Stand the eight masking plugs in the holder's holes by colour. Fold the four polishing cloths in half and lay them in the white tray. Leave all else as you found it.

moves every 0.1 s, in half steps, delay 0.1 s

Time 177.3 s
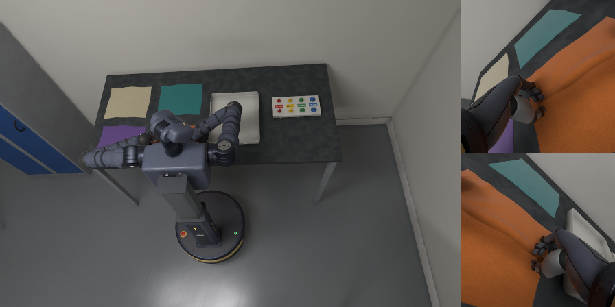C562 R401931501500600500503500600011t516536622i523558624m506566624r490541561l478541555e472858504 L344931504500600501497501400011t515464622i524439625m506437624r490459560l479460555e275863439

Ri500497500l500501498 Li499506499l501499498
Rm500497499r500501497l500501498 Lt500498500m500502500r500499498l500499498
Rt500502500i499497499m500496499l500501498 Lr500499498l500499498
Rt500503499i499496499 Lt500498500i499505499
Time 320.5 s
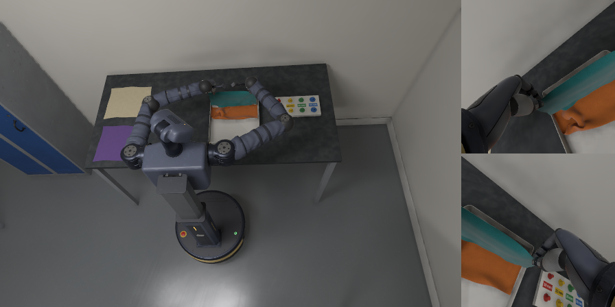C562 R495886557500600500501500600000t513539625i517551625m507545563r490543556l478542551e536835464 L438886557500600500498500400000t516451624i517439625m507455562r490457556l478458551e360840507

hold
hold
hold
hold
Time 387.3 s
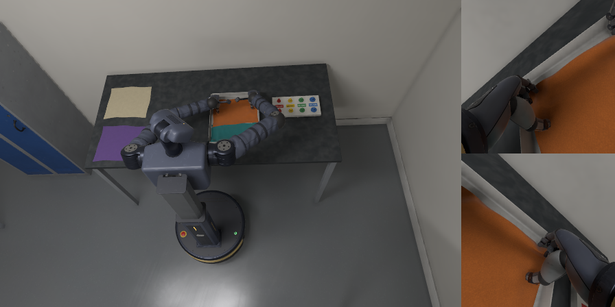C562 R495929567500600507496493600044t515506624i515588626m507544574r490540566l478540559e529848474 L439929563500600506503506400044t515494625i515413625m506457574r490460566l479461560e368868499

R500496490524500502500 L501496493520500501500e487502503
R500496487522500502500e517518470 L499496492520500501500
R500498487516502500500t500499500 L499498492518500500500
R500500487 L500500490513500500500t501500499
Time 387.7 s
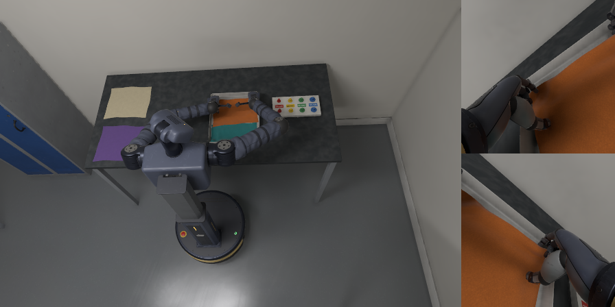C562 R495928566499598522496478597043t515508624i515588626m507544574r490540566l478540559e532851467 L439928562499598520503520402043t515493625i515413625m506457574r490460566l479461560e366868499

R500502484503502500500 L500502490t501501499e495516493
R501502486t500498500 L500504490503502500500e494520492
R500502484500502500500t500497500 L500502487e492516494
R500502484 L500502487502502501500t501504500
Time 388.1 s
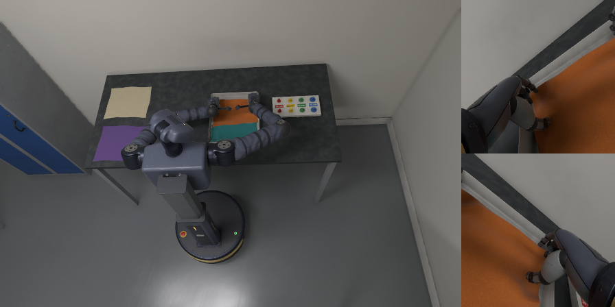C562 R495927562500597524498476597043t515508624i515588626m507544574r490540566l478540559e534852465 L439927559500597524503524403042t516492624i515413625m506457574r490460566l479461560e364871498

R501502483500502500500 L500502487t500503500
R502502481500502500500t500497500 L501502486500504500500t500504500
R501502480 L500502484
R501502480500502500500 L500502484500502500500
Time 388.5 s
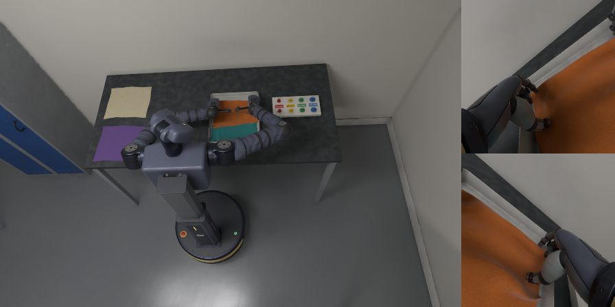C562 R496927559500597524499476597044t515507624i515588626m507544574r490540566l478540559e536852462 L440927557500597524501524403043t516493624i515413625m506457574r490460566l479461560e363872498

R501502480t501498500 L500502484500502500500t500503500
R499502479500502500500t500505500i500496500m500500499r500500499 L501504483t499503500
R499502479500502500500t501510500i501491500m500500497r500500497l500500497 L501504483500502500500t499503500
R503502484500502500500l501500497 L501502486
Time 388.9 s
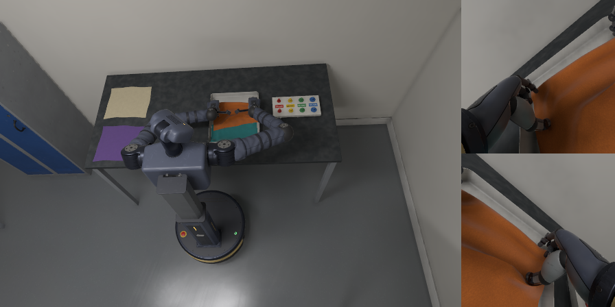C562 R496927553501597524501476597038t515511624i515584626m507544573r490540565l478540559e537852458 L440927553500597524499524403044t515493624i515413625m506457574r490460566l479461560e361873498

R500502490t500506500i500494500m500500497r500500497 L499502492
Rt500504500i500496500m500500497r500500497l501501498
Rm500500497l500500498 L500504497
Rt500502500r500501498
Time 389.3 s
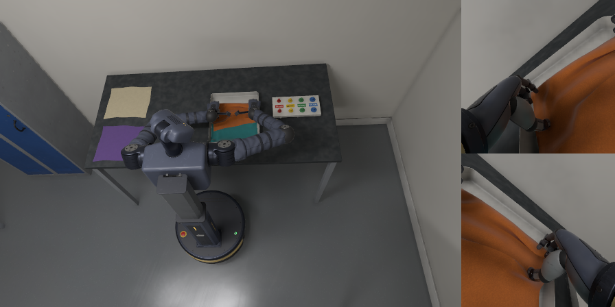C562 R496928552500597524501476597028t515518624i516577626m507544568r490540561l479540555e538852457 L440927552500597524499524403044t515494624i515413625m506457574r490460566l479461560e361873498

Rt500502500i500498500m499500500r500501500
Rm500500502r500501501l500500501 Lt501503500
Rt500502500r500500502l500500502
Rm500500503r500500502l500500502 Lt502503500
Ri499499500r500500502l501500502
Rt499498500i499501500m500500504r500500502l500500502 Lt503503500
Rt500489500i500510500r500500502
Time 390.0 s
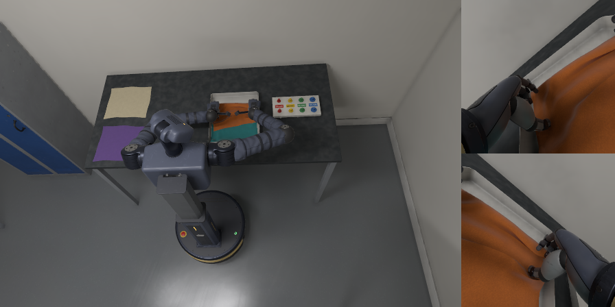C562 R496928552500597524501476597024t515520624i515575626m506544572r490541563l479540557e538852458 L440927552500597524499524403044t515494624i515413625m506457574r490460566l479461560e361873498

Rt500486500i500513500m500500502r500500502l500500502
Rt500489500
Rt500493500
Rt500495500l500499500
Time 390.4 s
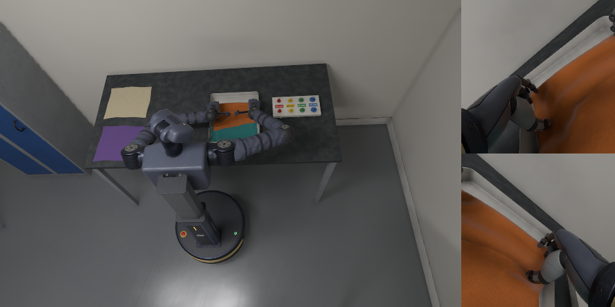C562 R496927552500597524501476597043t515508625i515587626m506544574r490541566l478540559e538852458 L440927552500597524499524403044t516494624i515413625m506457574r490460566l479461560e361873498

Rt500495500
hold
hold
R502506501494500501500 L502506501497502500500
R500508503489500501500t500498499 L502508504490502500500t502502500
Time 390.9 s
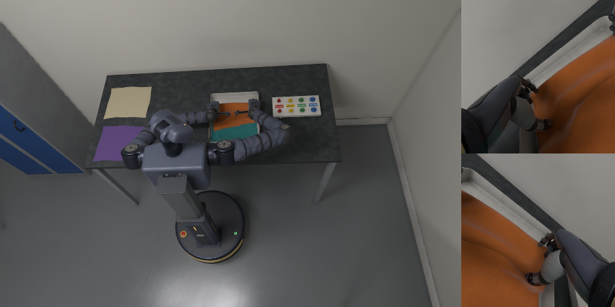C562 R496927552500597522501478597045t515506625i515588626m506544574r490541566l478539559e537851458 L440927552500597523498523403044t516494624i515413625m506457574r490460566l479461560e361873498

R501510506484500500500 L501510506482500500500
R501510506480500499500 L501512506479500501500t501502500
R501510506477500499500 L502512504480500502500
R501508506482500500500 L502510504482500500500t501501500
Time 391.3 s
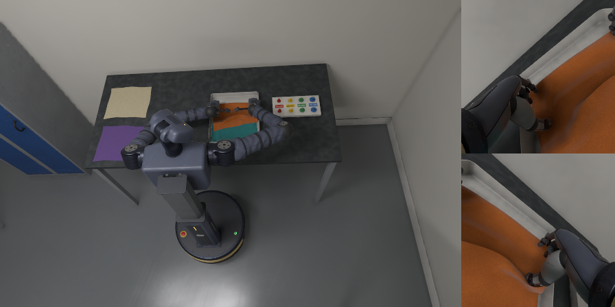C562 R496929553500600508501492600046t515505624i515588626m506544574r490541566l478539559e535849463 L440929552500600508498508400045t517494624i515413625m506457574r490460566l479461560e363872498

R500506503487500500500 L500508503487500500500
R500504500490500500500 L500506503492500501500
Rt500500501
Rt500502501i500499500 L500504500t501500500
